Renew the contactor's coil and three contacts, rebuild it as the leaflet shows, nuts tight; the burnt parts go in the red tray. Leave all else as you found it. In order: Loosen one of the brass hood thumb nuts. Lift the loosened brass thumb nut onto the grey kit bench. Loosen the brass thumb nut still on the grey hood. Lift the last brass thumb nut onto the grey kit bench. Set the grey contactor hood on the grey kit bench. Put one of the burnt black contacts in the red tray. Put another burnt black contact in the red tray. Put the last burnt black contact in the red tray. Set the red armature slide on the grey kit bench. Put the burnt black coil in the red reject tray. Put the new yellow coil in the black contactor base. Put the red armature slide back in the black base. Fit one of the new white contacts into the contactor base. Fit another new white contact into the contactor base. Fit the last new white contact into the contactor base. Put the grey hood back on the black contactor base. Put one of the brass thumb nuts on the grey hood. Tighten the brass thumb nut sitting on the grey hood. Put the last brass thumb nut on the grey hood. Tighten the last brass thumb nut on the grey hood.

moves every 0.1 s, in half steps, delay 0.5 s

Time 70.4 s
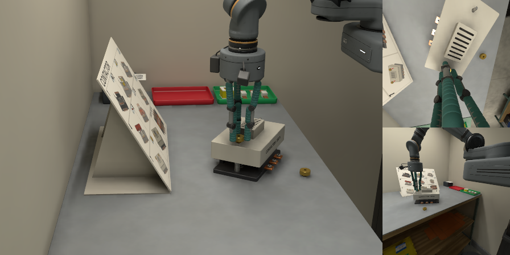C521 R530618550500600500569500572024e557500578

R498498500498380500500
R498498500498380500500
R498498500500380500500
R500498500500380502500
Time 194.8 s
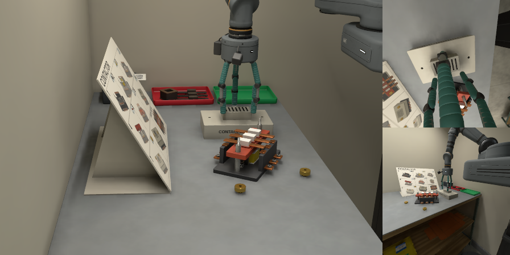C521 R535625619500600500583500556082e554496627

hold
R502500500500500500473
hold
R500500500
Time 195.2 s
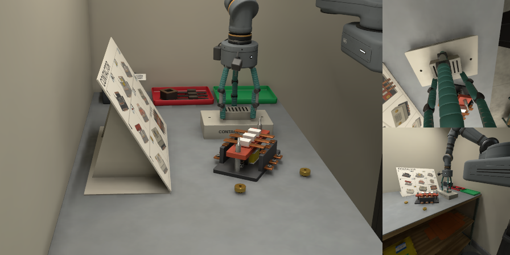C521 R535629619500600500583500556082e553499627

hold
hold
hold
hold
hold
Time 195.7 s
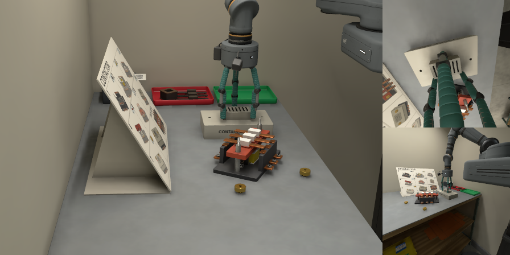C521 R535629619500600500583500556079e553499627

R500498500
R500482500
R500460500
R500434500
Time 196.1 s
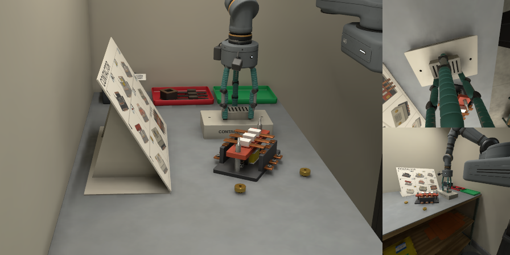C521 R535629619500600500583500556068e553499627

R500414500
R500402500
R502400494500496500500
R505422464500478500500
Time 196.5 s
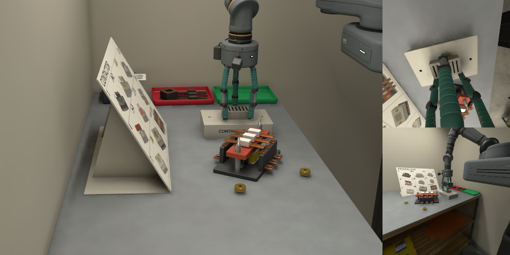C521 R535627619500600500583500556068e554498628

R509450430500460498500
R512474404502448498500
R514488394502444500500
R514494394500442500500
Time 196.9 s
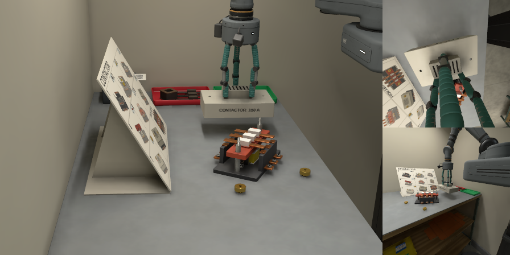C521 R535610619500600500583500556068e564486632

R516496394498442500500
R514502396498442500500
R512504396498444500500
R512508406498450500500
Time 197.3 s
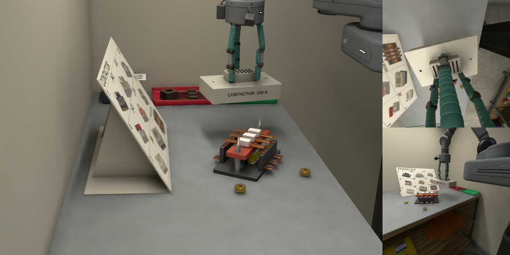C521 R537598606500600500566500575068e571480627

R510510422498456500500
R507518450498470500500
R504524476498484500500
R502518492
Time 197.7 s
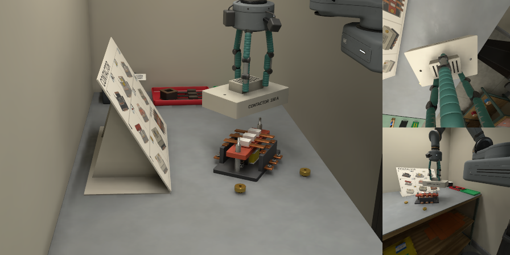C521 R539597583500600501527499596068e570483612

hold
hold
R500498500500500502500
hold
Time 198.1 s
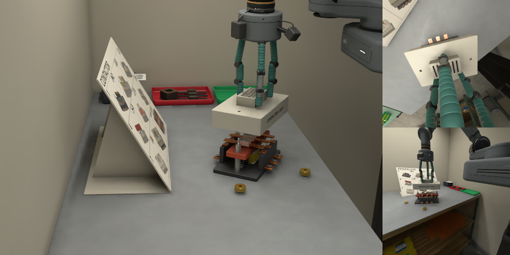C521 R541600566501600501495499600068e568487600

hold
R498512502
R496526504
R498544504
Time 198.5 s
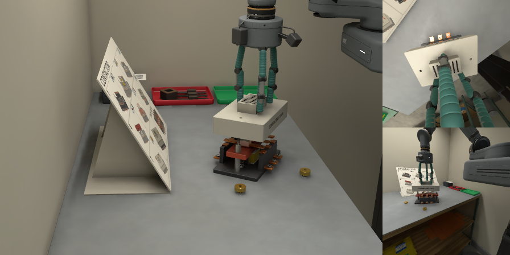C521 R542603565501600500492500600068e568488599

R500550502
R500532502
R500510502
hold
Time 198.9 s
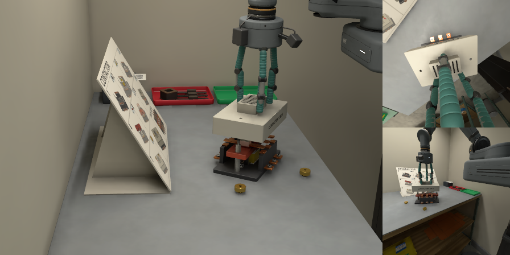C521 R541604565500600500492500600068e567488598

hold
hold
R500502500
R500508500
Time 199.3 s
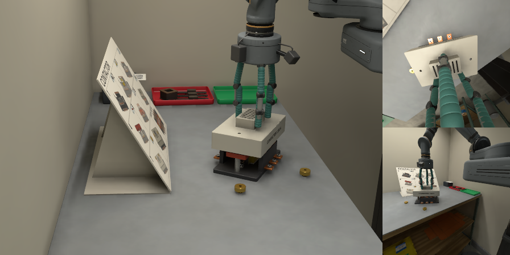C521 R541613566500600500492500600068e564493595

R500512500
R500508500
hold
hold
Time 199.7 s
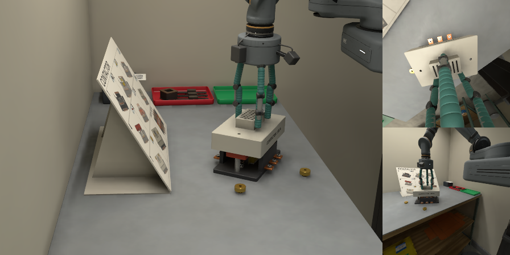C521 R541613566500600500492500600068e564493595

R500506500
R500516500
R500518500
R500512500
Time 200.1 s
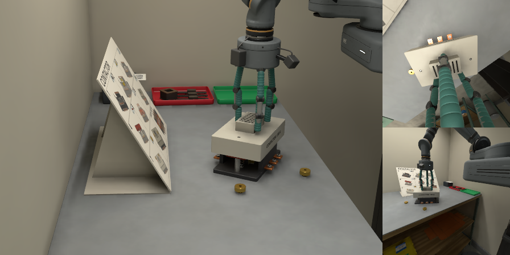C521 R541615566500600500492500600068e564494594

R500504500
hold
hold
R500500500500500500514
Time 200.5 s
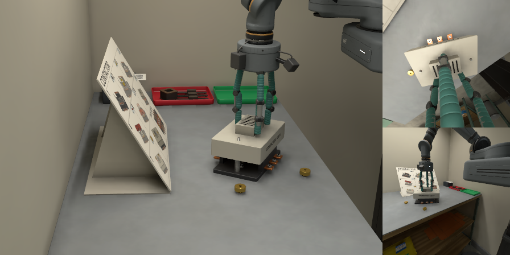C521 R541617566500600500492500600068e563495593

hold
hold
hold
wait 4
R500494500
